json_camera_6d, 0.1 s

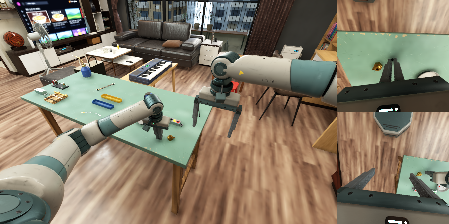R 174 66 621, 0 79 61, -90 -27 35, 128. L -50 138 854, 5 65 76, -96 -17 21, 9. Camera 1447, 0 -79 -61
{"right": {"position": [0.174, 0.066, 0.621], "rotation": [-0.439, 0.547, -0.713, -0.899, -0.266, 0.349], "gripper": 0.128}, "left": {"position": [-0.050, 0.138, 0.854], "rotation": [-0.267, 0.738, -0.619, -0.962, -0.169, 0.214], "gripper": 0.009}}

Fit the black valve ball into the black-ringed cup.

{"right": {"position": [0.174, 0.066, 0.621], "rotation": [-0.439, 0.548, -0.712, -0.899, -0.266, 0.348], "gripper": 0.128}, "left": {"position": [-0.048, 0.122, 0.846], "rotation": [-0.268, 0.739, -0.619, -0.962, -0.169, 0.215], "gripper": 0.006}}
